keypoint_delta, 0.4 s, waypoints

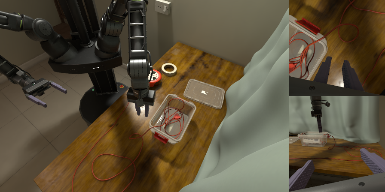R -461 584 422, 89 12 -44, -41 -23 -88, 110. L -7 588 333, 5 99 -10, -97 7 23, 28. Camera 742, 0 80 59, 100 0 0

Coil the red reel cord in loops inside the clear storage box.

R500500500500500500500500500 L475539467505501530482502487
